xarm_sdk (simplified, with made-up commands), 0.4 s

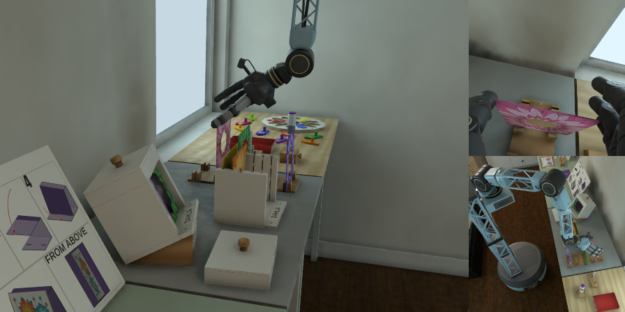R 587 -579 212, 74 -29 -60, -26 -96 14, 133, tips 0 -83 177, 30 71 180, 0 73 180, -30 88 176. Camera 766 1013 533, -13 -95 -27, -99 13 4
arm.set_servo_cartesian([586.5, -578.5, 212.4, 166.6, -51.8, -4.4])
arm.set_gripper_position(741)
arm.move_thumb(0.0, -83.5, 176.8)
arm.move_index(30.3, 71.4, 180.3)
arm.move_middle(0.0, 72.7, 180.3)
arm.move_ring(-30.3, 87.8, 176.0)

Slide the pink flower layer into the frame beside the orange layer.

arm.set_servo_cartesian([583.0, -553.9, 293.0, 166.7, -51.7, -4.5])
arm.set_gripper_position(659)
arm.move_thumb(0.0, -71.4, 179.5)
arm.move_index(30.3, 71.2, 180.3)
arm.move_middle(0.0, 72.6, 180.3)
arm.move_ring(-30.3, 67.8, 181.0)
